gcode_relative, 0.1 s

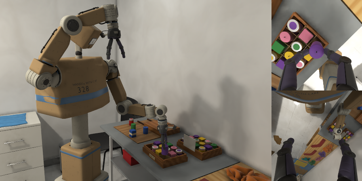R 239 57 709, 14 0 -99, 0 100 0, 126, tips 0 -74 146, 0 74 147. L 447 304 131, 14 3 -99, 21 -98 0, 37, tips 0 27 146, 0 -27 146. Base. Camera 947 -972 781, -48 85 -21, 87 50 1

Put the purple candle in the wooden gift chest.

T2 G91 G1 X-0.3 Y-0.2 Z-3.1 A0.0 B0.0 C0.0 S22.5
